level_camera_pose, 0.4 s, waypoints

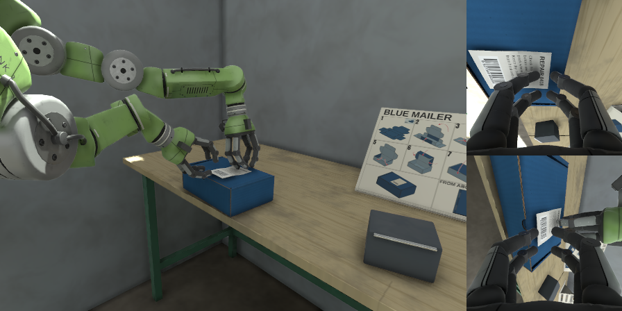R -70 241 739, 62 61 50, 46 -80 40, 19, tips 17 -16 146, 18 20 146, -18 19 146, -18 -20 147. L 39 263 812, 17 97 -18, 76 -1 65, 16, tips 18 17 148, 18 -15 148, -18 -12 147, -18 12 147. Base. Camera 1165, 0 28 96, 100 -1 0
R482560435562561550546420540019t500500500i500500500m500500500r500500500 L510566453517597482576499565016t500500500i500500500m500500500r500500500 B500500500

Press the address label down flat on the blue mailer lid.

R477548424562561550546421540026t502495500m500502501r500499500 L509568453516597480577500564010t501498500i500505498
